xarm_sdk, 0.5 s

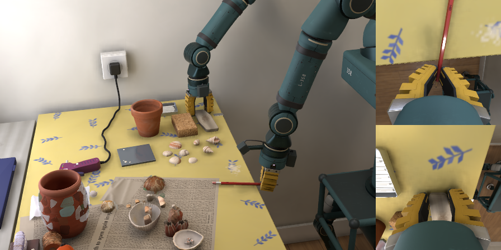R 654 -219 764, 0 3 -100, -99 -14 0, 36. L 553 241 757, 17 -4 -98, -24 -97 0, 4. Camera 909 1415 1580, -11 -88 -47, -99 15 -4
right.set_servo_cartesian([653.9, -219.0, 764.5, -179.9, 1.9, -81.8])
right.set_gripper_position(355)
left.set_servo_cartesian([552.6, 241.2, 757.1, 179.9, -10.1, -13.8])
left.set_gripper_position(43)

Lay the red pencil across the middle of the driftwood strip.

right.set_servo_cartesian([654.0, -219.1, 763.7, -180.0, 1.9, -81.8])
right.set_gripper_position(295)
left.set_servo_cartesian([557.9, 225.0, 790.3, 179.9, -9.7, -16.2])
left.set_gripper_position(0)
